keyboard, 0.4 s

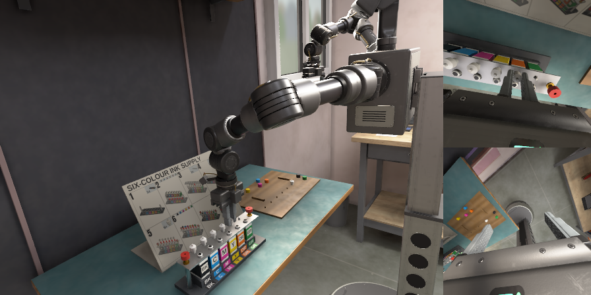R 480 175 1513, 0 100 0, 89 -1 45, 110. L -20 487 804, 0 100 0, 67 0 74, 17. Base. Camera 606, -3 28 96, 100 10 0

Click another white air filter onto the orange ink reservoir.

L> f1 z11
